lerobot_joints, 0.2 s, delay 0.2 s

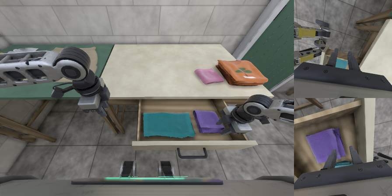R joints 68 84 -102 116 71 -61 -53, 305 -382 747, 0 0 -100, -100 -1 0, 41. L joints 86 54 -90 131 86 -89 -8, 322 174 895, 0 0 -100, 100 8 0, 30. Torso joints 372. Base. Head 0 52. Camera 115 0 1238, 62 0 -79, 0 -100 0
{"right_j1.pos": 67.6, "right_j2.pos": 83.9, "right_j3.pos": -102.2, "right_j4.pos": 115.7, "right_j5.pos": 71.2, "right_j6.pos": -60.5, "right_j7.pos": -53.4, "right_grip.pos": 37, "left_j1.pos": 85.8, "left_j2.pos": 53.7, "left_j3.pos": -90.4, "left_j4.pos": 131.3, "left_j5.pos": 85.7, "left_j6.pos": -89.0, "left_j7.pos": -7.7, "left_grip.pos": 28, "t1.pos": 372.1, "forward.pos": 0.0, "left.pos": 0.0, "turn_left.pos": 0.0, "pan.pos": 0.1, "tilt.pos": 52.0}

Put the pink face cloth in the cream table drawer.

{"right_j1.pos": 74.2, "right_j2.pos": 87.0, "right_j3.pos": -94.0, "right_j4.pos": 119.4, "right_j5.pos": 76.5, "right_j6.pos": -69.4, "right_j7.pos": -55.5, "right_grip.pos": 37, "left_j1.pos": 85.8, "left_j2.pos": 53.7, "left_j3.pos": -90.4, "left_j4.pos": 131.3, "left_j5.pos": 85.7, "left_j6.pos": -89.0, "left_j7.pos": -7.7, "left_grip.pos": 28, "t1.pos": 372.1, "forward.pos": -0.2, "left.pos": -0.1, "turn_left.pos": 0.0, "pan.pos": 0.1, "tilt.pos": 52.0}
